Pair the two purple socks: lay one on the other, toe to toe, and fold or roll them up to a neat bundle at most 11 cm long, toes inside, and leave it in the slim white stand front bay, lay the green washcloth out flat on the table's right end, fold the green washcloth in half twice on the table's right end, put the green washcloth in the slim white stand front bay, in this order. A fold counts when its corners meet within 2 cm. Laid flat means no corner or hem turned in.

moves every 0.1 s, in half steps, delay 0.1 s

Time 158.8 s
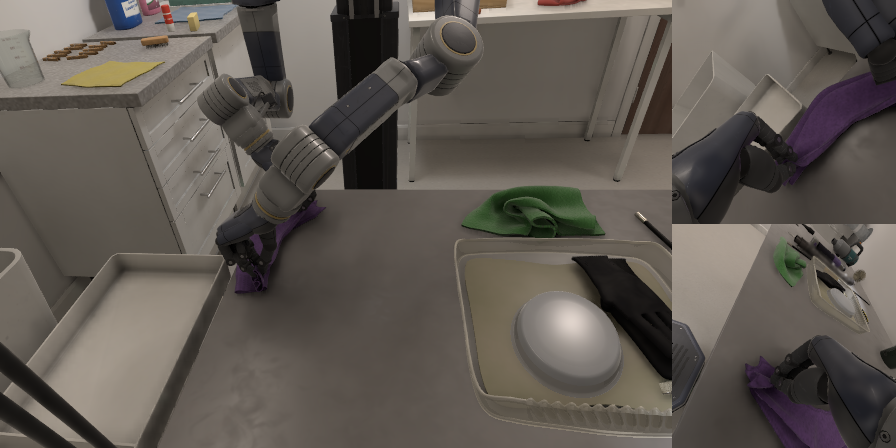C537 R474618427500600500592500462000t517549623i526550625m506547623r490542557l478541552e455593505 L458618383497600491595500469000t515464623i524453625m506454624r490458557l478459552e539553428

Ri499513500m500515502l500499503 Lt499517502i499478500m500478501
Ri499508500m500510501r500499503l500500502 Lt500510501i499487499m500489500r500500502l501501503
Rl500500502 Lt500503500i500494500m500497500
Rr500500501 Lr500500502l500500501
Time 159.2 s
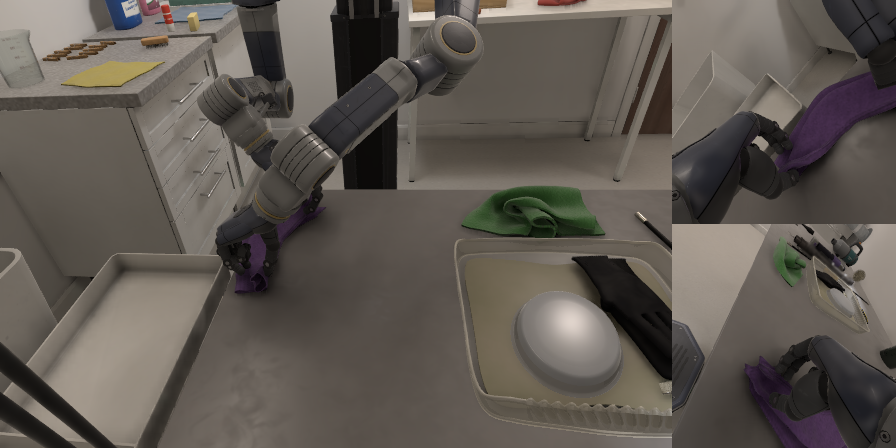C537 R474618427500600500592500461027t515525625i524568625m506566625r490540565l479539557e455593505 L458618383497600491595500469032t515477624i524430625m506429625r490459563l479461558e539553428

Rm500501500l500500502 Lr500500502
Rt499501500i500499500m500499500 Lt500501500m500499500
R501490503t499498500i500502500m500502500 L504488502t500502500i500498500m500498500
R502476501500502500500t499500500i501500500m500499500 L505474503
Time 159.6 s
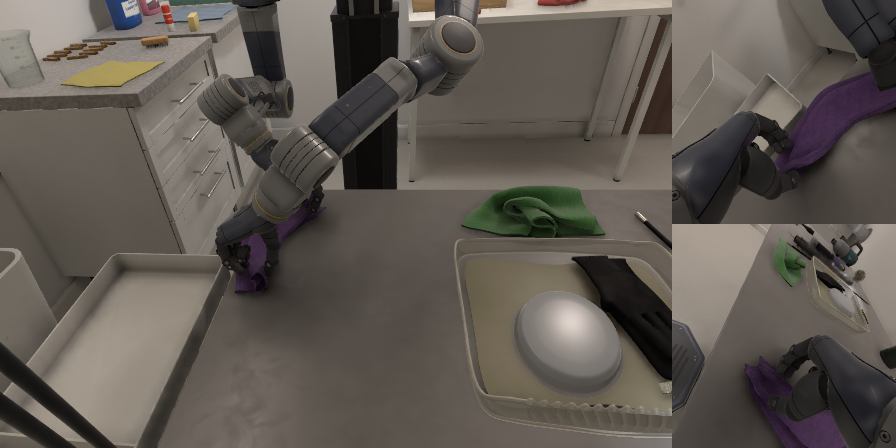C537 R474618427500600500592500461030t515524625i523569625m506570626r490540566l478539560e455593505 L458618383497600491595500469032t515477624i524430625m506429626r490459566l479461559e539553428

R504466500500514500500t500492500i500508500m500508500 L519462503500490500500
R506460501498530499500t500492500i500508500 L539452507500478500500e580508485
R505468503500548500500 L563456513502466501500
R504482505500566500500 L581466517504454500500
